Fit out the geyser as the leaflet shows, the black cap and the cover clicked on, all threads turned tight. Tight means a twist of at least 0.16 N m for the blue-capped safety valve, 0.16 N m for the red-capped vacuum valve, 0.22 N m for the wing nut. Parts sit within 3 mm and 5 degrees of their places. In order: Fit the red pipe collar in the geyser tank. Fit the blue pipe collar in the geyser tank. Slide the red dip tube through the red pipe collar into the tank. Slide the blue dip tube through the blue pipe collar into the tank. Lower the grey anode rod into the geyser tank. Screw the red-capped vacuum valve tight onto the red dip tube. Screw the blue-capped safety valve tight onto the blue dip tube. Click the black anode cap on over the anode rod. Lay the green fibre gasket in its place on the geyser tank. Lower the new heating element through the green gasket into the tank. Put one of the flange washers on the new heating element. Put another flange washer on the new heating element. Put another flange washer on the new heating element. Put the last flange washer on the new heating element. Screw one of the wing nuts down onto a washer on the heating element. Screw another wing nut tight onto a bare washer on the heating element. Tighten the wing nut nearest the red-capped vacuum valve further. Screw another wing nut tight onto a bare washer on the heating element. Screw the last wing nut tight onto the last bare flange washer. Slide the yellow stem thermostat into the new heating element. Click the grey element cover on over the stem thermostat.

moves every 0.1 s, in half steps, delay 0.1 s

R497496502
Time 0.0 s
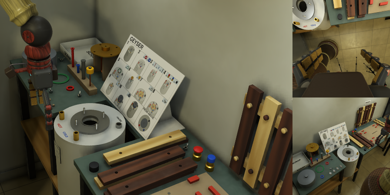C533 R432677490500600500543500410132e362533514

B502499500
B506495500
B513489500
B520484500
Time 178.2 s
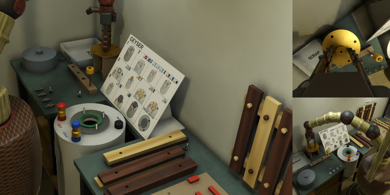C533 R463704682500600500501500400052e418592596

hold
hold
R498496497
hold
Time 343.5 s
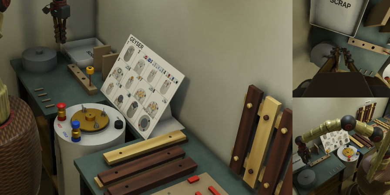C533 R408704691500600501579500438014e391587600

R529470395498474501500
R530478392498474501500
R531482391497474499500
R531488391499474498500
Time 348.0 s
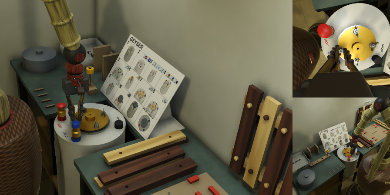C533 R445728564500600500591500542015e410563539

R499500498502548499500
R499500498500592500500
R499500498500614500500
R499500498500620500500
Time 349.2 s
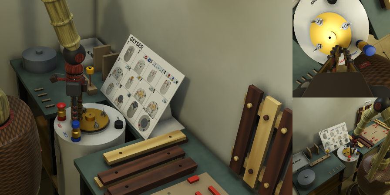C533 R445728564500600499485499401014e410564539

R500500500501620497500
R500500500501620497500
R502500499502620499500
R502500499502622499500
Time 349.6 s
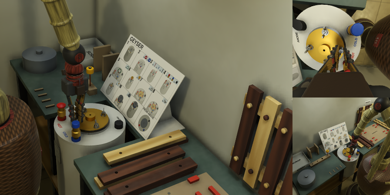C533 R445729564501600499415500447014e410564540

R501498497500622500500
R501498497499620498500
R501498497499620498500
R501498497501612497500
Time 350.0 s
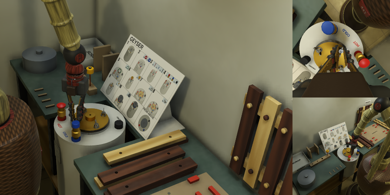C533 R445729564500600499409500541014e410564539

R501498497502570499500
R499498498500528500500
hold
hold
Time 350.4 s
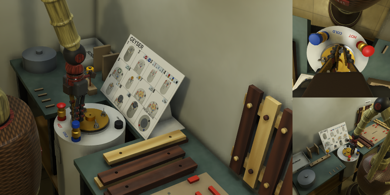C533 R445729564500600500426500567014e410564539

R501498497500498500510
R501498497500498500506
hold
hold
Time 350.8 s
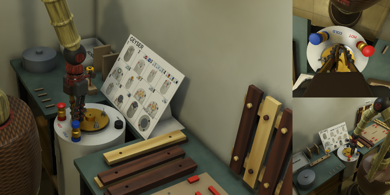C533 R445729564500600500426500567021e411564539

R498496497500500500513
R496488498
R499478498500492500500
R499472498500452500500
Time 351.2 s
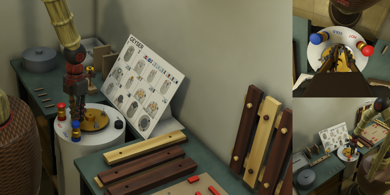C533 R445728564500600500425500567023e410564539

R500472500502410499500
R499478498500388500500
R499486498500384500500
R499492498500382500500
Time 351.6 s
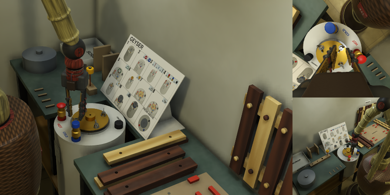C533 R445723564501600499400501509034e406561537

R501494497500382500500
R501496497500382500500
R501496497501382502500
R499498498499382503500
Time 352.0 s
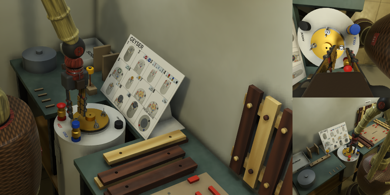C533 R445722564501600500436500423034e406560536

R499498498500382500500
R499498498500382500500
R498498497500382500500
R498498497500382500500
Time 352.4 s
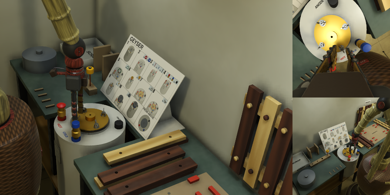C533 R445722565501600500506500400034e406560536

R498498497500382500500
R501496497500382500500
R501496497500382500500
R499498498500382500500
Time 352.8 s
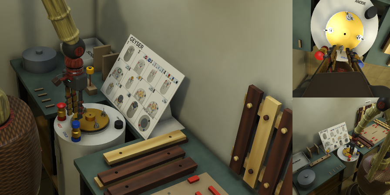C533 R445722564501600500585499448034e406560536

R499498498500382500500
R499498498500382500500
R498496497500382500500
R498496497500382500500
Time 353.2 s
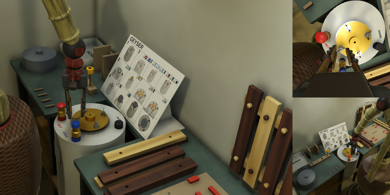C533 R445722565501600500598499520034e406560537

R501496497500384500500
R501494497500384500500
R499494498500390500500
R499506498500428500500
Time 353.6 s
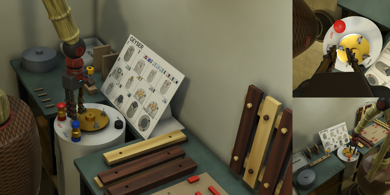C533 R445722564500600500550500587034e406560536

R498518497500472500484
R499520498
R499512498500510500500
R498506497500548500500
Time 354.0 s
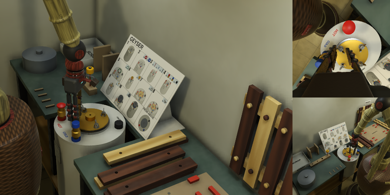C533 R445726565500600500530500595034e409561538

R501502497500590500500
R502498499502614499500
R504496502501620497500
R502496499501620497500
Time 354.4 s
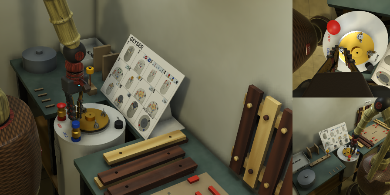C533 R445726564500600500587500549018e410562539

R502496499500618500500
R501496497500618500500
R502496499500618500500
R501496497501618497500
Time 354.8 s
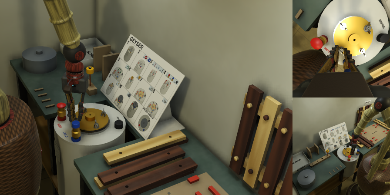C533 R445726564500600500594500466018e410562539

R501496497501618497500
R498498497500618500500
R499498498500618500500
R499498498500618500500
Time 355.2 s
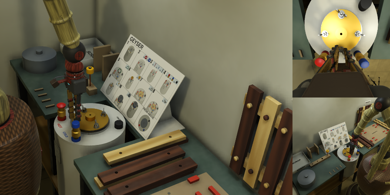C533 R445726564500600500536500407018e410562539

R498498497502618499500
R498498497502618499500
R498498497500618500500
R496498498500618500500
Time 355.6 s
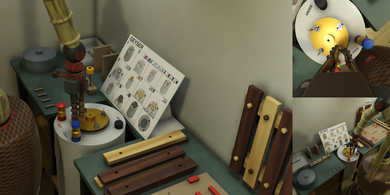C533 R445726564501600500463500407018e409562539

R496498498500618500500
R496498498500618500500
R496498498500618500500
R496498498502618499500
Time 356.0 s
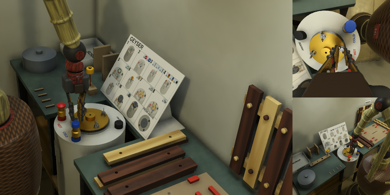C533 R445726564500600499406500467018e409562539

R498498497502618499500
R498498497500618500500
R496498498500610500500
R497498499500572500500
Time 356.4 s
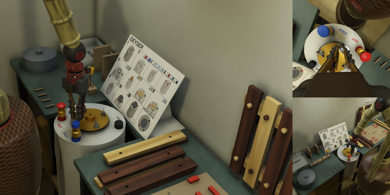C533 R445726564500600500413500549018e409562539

hold
hold
hold
R499486498500450500516
